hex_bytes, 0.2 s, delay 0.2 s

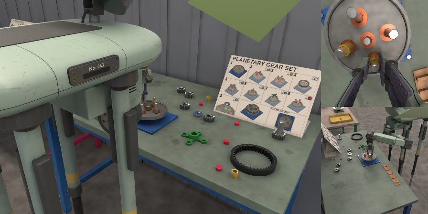R -84 517 1127, 0 100 0, -84 0 -54, 20. Base. Camera 600, 0 44 90, 100 -1 0

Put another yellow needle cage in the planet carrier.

800800800800800800C02800800800
